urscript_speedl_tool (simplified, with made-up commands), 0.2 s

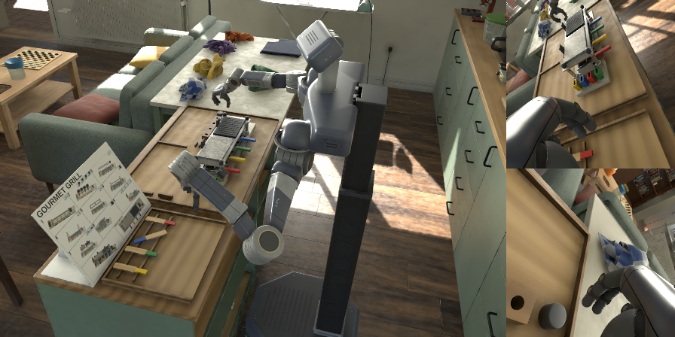R -124 1077 2092, 15 94 31, -86 -3 50, 43, tips 15 18 124, 24 75 125, 7 76 125, -10 40 66, -21 39 59. L -150 923 1130, 1 100 0, -1 0 -100, 66, tips 15 -6 125, 24 -88 126, 6 -87 125, -10 -40 66, -21 -39 59. Base. Camera 1154, 2 58 82, 100 -3 0

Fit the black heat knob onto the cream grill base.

right: speedl(in_tool([0.051, 0.025, 0.039, -0.01, 0.00, -0.05]), a=5)
right: rq_move(140)
right: set_thumb([0.000, 0.000, 0.000])
right: set_index([0.000, 0.000, 0.000])
right: set_middle([0.000, 0.000, 0.000])
right: set_ring([0.000, 0.000, 0.000])
right: set_little([0.000, 0.000, 0.000])
left: speedl(in_tool([0.002, 0.000, -0.001, 0.00, 0.00, 0.00]), a=5)
left: rq_move(79)
left: set_thumb([0.000, 0.000, 0.000])
left: set_index([0.000, 0.000, 0.000])
left: set_middle([0.000, 0.000, 0.000])
left: set_ring([0.000, 0.000, 0.000])
left: set_little([0.000, 0.000, 0.000])
set_base([0.000, 0.000, 0.00])
